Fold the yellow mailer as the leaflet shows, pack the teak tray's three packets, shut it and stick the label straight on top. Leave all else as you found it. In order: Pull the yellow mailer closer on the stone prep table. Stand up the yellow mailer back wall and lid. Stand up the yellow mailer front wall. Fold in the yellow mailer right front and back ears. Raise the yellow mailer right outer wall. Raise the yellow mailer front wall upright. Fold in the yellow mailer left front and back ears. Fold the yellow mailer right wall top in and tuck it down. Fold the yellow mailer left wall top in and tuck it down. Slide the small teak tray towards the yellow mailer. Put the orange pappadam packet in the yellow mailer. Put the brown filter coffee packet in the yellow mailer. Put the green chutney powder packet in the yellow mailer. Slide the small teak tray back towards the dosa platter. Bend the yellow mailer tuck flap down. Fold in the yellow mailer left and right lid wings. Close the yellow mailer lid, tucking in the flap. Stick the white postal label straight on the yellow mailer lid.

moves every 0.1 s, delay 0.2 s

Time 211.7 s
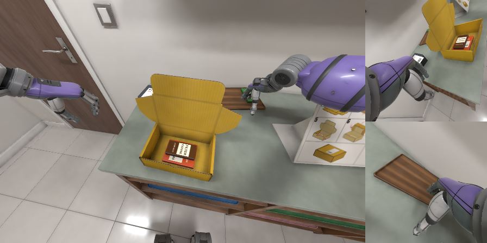C550 R576596355499599489507511599096t515488623i521606624m504607625r488607621e611533271 L420573318500600500423500436039t515480624i521426625m504426625r487425622e374532236 E500550

R500512500
R500524499
R500527498
R501521499
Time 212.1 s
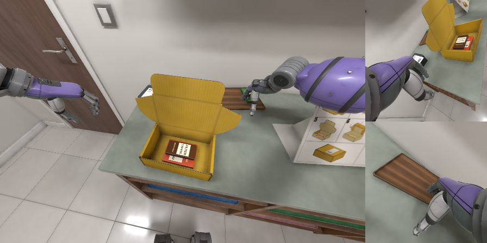C550 R576600355499599489507511599096t515488623i521606624m504607626r488607621e611535271 L420573318500600500423500436039t515480624i521426625m504426625r487425622e374532236 E500550

R500516499
R500513498
R498507495
R497503491500501500500
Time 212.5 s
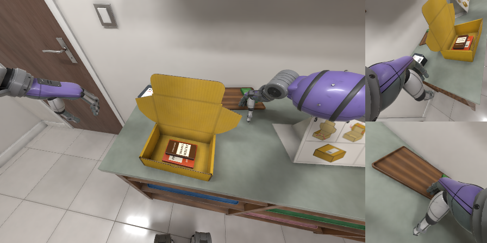C550 R576608355499599489507511599096t515488623i521606624m504607626r488607621e610538272 L420573318500600500423500436039t515480624i521426625m504426625r487425622e374532236 E500550

R494502488m500499500
R492502488500502500500
R490502487499502500500i500498501m500497500r500500501
R490501487499502500500m501496500
